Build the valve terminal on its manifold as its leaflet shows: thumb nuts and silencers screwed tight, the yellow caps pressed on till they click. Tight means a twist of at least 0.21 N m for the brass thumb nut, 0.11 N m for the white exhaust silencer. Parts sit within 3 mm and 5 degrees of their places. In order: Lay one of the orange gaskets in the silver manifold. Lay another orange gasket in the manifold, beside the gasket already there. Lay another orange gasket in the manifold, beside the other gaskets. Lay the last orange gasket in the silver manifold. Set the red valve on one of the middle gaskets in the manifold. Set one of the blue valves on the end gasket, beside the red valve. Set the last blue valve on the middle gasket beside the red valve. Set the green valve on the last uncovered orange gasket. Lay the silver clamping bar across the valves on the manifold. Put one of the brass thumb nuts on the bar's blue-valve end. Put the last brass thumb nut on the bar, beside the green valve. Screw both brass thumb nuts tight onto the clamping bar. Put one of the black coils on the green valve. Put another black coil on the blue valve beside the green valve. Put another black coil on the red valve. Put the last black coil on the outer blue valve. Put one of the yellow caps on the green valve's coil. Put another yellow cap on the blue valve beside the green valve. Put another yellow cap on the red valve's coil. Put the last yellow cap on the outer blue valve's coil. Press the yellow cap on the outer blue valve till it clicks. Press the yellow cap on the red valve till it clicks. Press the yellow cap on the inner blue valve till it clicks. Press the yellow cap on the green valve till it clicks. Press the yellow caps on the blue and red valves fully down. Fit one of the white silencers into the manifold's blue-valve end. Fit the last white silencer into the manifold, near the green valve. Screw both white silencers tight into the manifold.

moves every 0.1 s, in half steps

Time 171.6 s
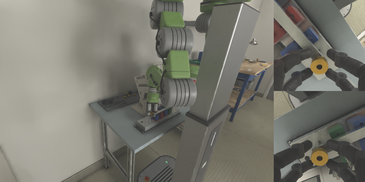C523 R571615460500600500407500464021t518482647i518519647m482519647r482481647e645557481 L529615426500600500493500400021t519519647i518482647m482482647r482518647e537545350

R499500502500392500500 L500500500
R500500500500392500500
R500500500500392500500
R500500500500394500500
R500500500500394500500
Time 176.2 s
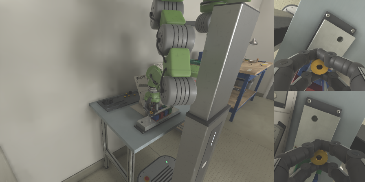C523 R571615461500600500580500441000t520498644i518505645m482502644r482496645e645554481 L529615426500600500412500547000t520501644i518495647m482499644r482504646e537544351

R500498500500610500500 L498498499500612500500
R500498500500610500500e500500500 L498498499500612500500r500470480e500508500
R500498500498612499500 L498498499500612500500
R500498500498612499500 L498498499500612500500i500532479m500526483
R500498500500610500500 L497498500502612501500
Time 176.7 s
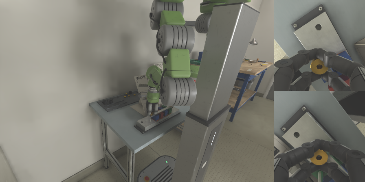C523 R571615461500600500488500401000t520498644i518505645m482502644r482497645e645555480 L529615426500600500499500600000t520500643i518494647m482499644r482505646e537544350

R501498498500610500500 L497498500502612501500r500469480
R503498500500612500500 L499498502500614500500
R503498500500610500500i500471481 L499498502500612500500
R501498498500610500500e500500503 L499498502500612500500i500533478m500526483e507506498
R501498498498610499500 L499498502500612500500
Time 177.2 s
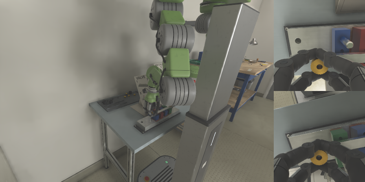C523 R571615461500600501408500462000t520498644i518505646m482502644r482497645e645556481 L529615426500600500588500548000t520500643i518493648m482499644r482505647e537544350

R501498498497612500500 L499498502500612500500t498485491r500468479
R501498498500604500500 L499498502501612498500
R501498498500562500500 L499498502501612498500
R501498498500522500500 L499498502502604501500
L500498500502564501500
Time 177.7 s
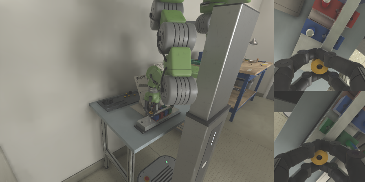C523 R571615461500600500402500522000t520499644i518505646m482502644r482497645e645557480 L529615426500600500588500453000t520500643i518493648m482499644r482506647e537543350

L500498500500522500500
Lr500467478
L500498500500500500500
Rt499516490i500471481r500526483 Lm500525484r500468479
R501498498500498500500t499509494i500479487m500483489r500518489 Lt499492495i500525484m500516490r500477485
R501498498500496500500t499495500i500497496m500500498r500501497 L500498500500498500500t499506501i500506494m500499499r500495495
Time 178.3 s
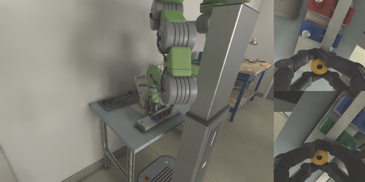C523 R571615461500600500402500521000t520499643i518505646m482502644r482497645e645557481 L529615426500600500586500449000t520501643i518492648m482500644r482508648e537543350

Rt499486503i500510501m500513502r500488502 Lt499515503i500493498m500485502r500508498
R501498498500496500500t499484503i500513501m500514502r500487502e500498500 L500496500500496500500t499515504i500489500m500484503r500510500e501508498
R501496498500486500500t498484503i500514502m500516503r500486503e500496500 L502496501500486500500t499515503i500487501m500482503r500512501e501510498
R500500500500470500500t499493501i500511501m500512502r500490501 L503500500500472500500t499508501m500488502r500509501
R500500500500438500500t499499500i500503500m500504501r500497500 L500500500500440500500t499502500i500498500m500496500r500503500
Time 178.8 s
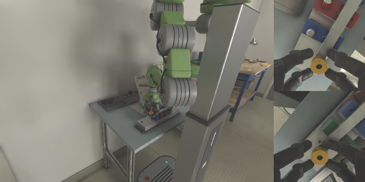C523 R571615461500600500400500509021t518481647i518518646m482518646r482483647e645556481 L529615426500600500592500460020t519518647i518483646m482482647r482517646e537544350

R500500500500408500500t500502500i500499500m500499500 L499500502500408500500m500501500r500500501
R499500502500396500500i500497500r500502500 L500500500498394499500t500498500r500498500
R499500502500394500500 L500500500500390500500i500501500
R500500500500394500500 L500500500500390500500t500499500
R500500500500392500500i500499500 L500500500500392500500
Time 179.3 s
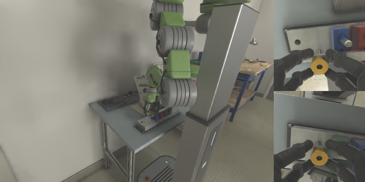C523 R571615460500600500444500417018t518483647i518517646m482517646r482483646e645555481 L529615426500600500579500562018t518517647i518483646m482483646r482517647e537545350

R500500500500392500500 L500500500500392500500
R500500500500394500500 L500500500500390500500
R499500502500394500500 L500500500500390500500
R499500502500392500500 L499498502500392500500
R500500500500392500500 L499500502500390500500
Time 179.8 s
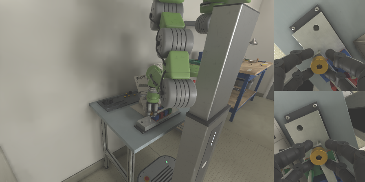C523 R571615460500600500542499409018t518483647i518517646m482517646r482483646e645553480 L529615426500600500486500599017t518517647i518483646m482483646r482517647e537545350

R500498500500392500500 L500500500498390499500
R500500500502392501500 L500500500498392499500
R502500501502392501500 L500500500500390500500
R499498502500392500500e500506500 L500500500500390500500e497498497
R499500502500394500500 L499500502500392500500
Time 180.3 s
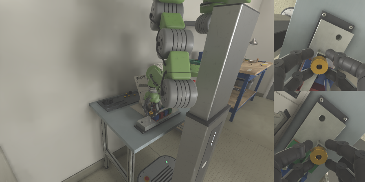C523 R571615461500600500599500489018t518483647i518517646m482517646r482483646e645553481 L529615426500600500407500538017t518517647i518483646m482483646r482517647e538546350

R500500500500394500500 L500500500500392500500
R502500501500392500500e500502500 L500500500500390500500e496498499
R499500502500392500500 L500500500498390499500
R500500500500392500500 L500500500498390499500
R500500500500392500500 L500498503500392500500
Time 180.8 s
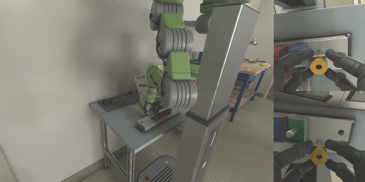C523 R571615460500600500561500579018t518483647i518517646m482517646r482483646e645552481 L529615426500600500421500439017t518517647i518483646m482483646r482517647e538546350

R499498502500400500500e500504500 L500500500500392500500e497500500
R500500500500438500500 L500500500500390500500
L500500500500398500500
R500500500500498500500 L499500502500438500500
L500500500500478500500
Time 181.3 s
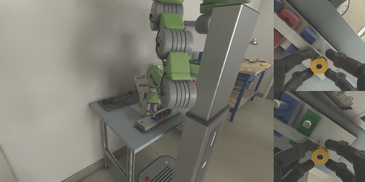C523 R571615460500600500527500596018t518483647i518517646m482517646r482483646e645553481 L529615426500600500489500401017t518517647i518483646m482483646r482517647e538546350

hold
hold
Rt500503500i500498500m500498500r500502500 Lt500497500i500502500m500502500r500497500
Rt500505500i500495500m500495500r500505500 Lt500495500i500505500m500505500r500495500
Rt500505500 Lt500495500
Rt500505500i500495500m500495500r500505500 Lt500495500i500505500m500505500r500495500
